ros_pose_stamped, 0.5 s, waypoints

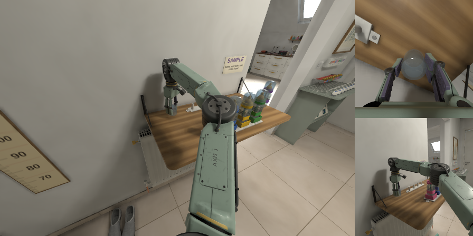R 824 234 41, 0 0 -100, -96 30 0, 53. Base. Camera 241 26 406, 79 24 -57, 29 -96 0
pose: {position: {x: 0.8237, y: 0.2336, z: 0.0415}, orientation: {x: 0.593, y: -0.805, z: 0.000, w: 0.001}}
gripper: {position: 0.0526}
base: {forward: 0.0000, left: 0.0000, turn_left: 0.000}

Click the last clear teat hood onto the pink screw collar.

pose: {position: {x: 0.7640, y: 0.0995, z: 0.1550}, orientation: {x: 0.623, y: -0.782, z: 0.002, w: 0.000}}
gripper: {position: 0.0521}
base: {forward: 0.0001, left: -0.0001, turn_left: 0.000}
